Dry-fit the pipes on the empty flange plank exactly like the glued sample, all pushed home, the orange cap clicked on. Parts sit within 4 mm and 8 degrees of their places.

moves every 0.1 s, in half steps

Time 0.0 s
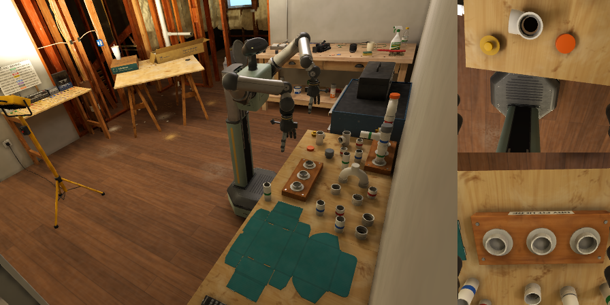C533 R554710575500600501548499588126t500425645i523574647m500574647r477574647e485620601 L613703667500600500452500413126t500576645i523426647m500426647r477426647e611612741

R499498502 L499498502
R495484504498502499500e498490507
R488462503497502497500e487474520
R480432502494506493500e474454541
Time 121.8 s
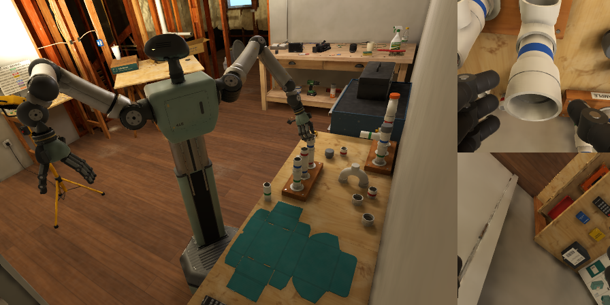C533 R349625419506599485596499527126t500425645i523574647m500574647r477574647e318556501 L590709590537589474554502584061t500540645i523462646m500461646r477462646e525588640

L553438466501500502500t500505500i500495500m500496500r500495500
L580452446503500503500
L594478429504500505500
L593498411504500505500
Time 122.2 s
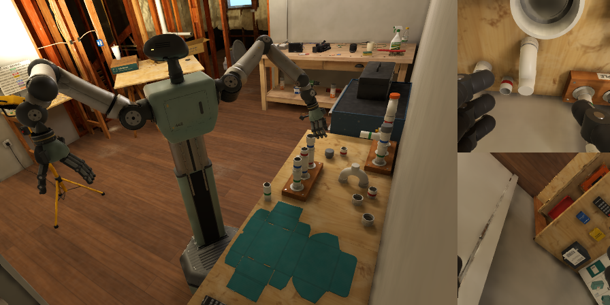C533 R348625419506599485596499527126t500425645i523574647m500574647r477574647e318556501 L608701577534591476554502584069t500544645i523457646m500457646r477457646e535588633

L579504396504498505500
L555504387504498505500
L536502379505498505500e572564433
L524502379505500503500
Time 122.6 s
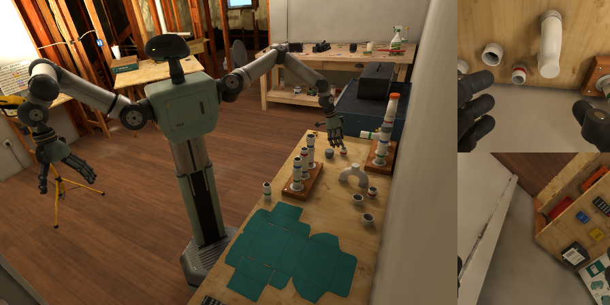C533 R349625419506599485596499527126t500425645i523574647m500574647r477574647e318556501 L620702553530593479553501585070t500544645i523457646m500457646r477457646e552599619

L518500374503500503500
L516502375503500503500
L516504373503500503500
L517504370504500505500
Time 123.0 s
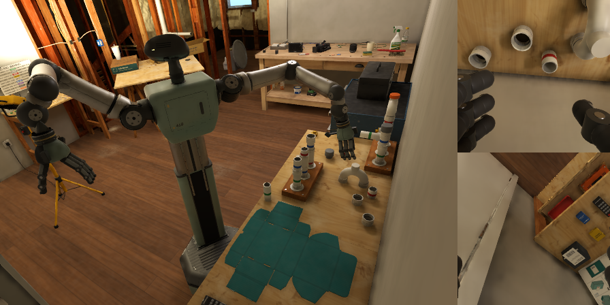C533 R349625419506599485596499527126t500425645i523574647m500574647r477574647e318556501 L625703525528594481554501584070t500544645i523457646m500457646r477457646e564616601

L516502375505498505500
L516502373505498503500e519568357
L513502371503500503500e508544348
L513500378503500503500e495522345
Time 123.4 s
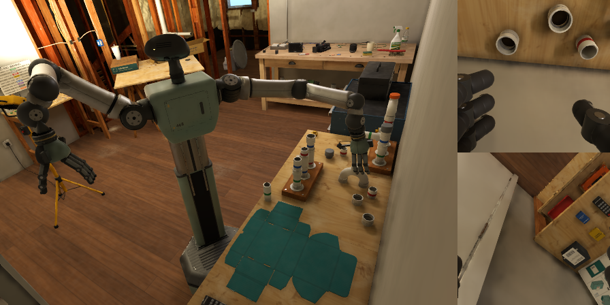C533 R349625419506599485596499527126t500425645i523574647m500574647r477574647e318556501 L629704498524596484553501585070t500544645i523457646m500457646r477457646e569631572

L511502387503500503500e484502342
L510500404502500501500e475482355
L511498428502500499500
L506496457
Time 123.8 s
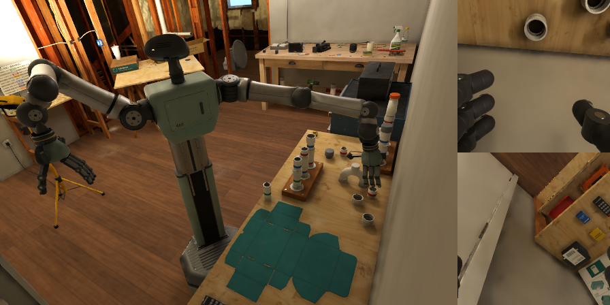C533 R349625419506599485596499527126t500425645i523574647m500574647r477574647e318556501 L632705478521597486553500585070t500544645i523457646m500457646r477457646e565629541

L502498485
hold
hold
hold
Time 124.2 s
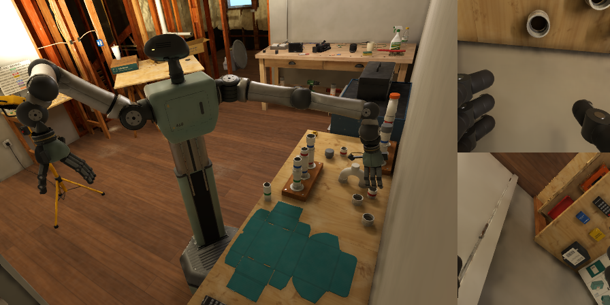C533 R349625419506599485596499527126t500425645i523574647m500574647r477574647e318556502 L632705477522596486553500585070t500544645i523457646m500457646r477457646e563628537

hold
hold
R498504501 L496502501
R497514503e503514495 L497512503e495512489
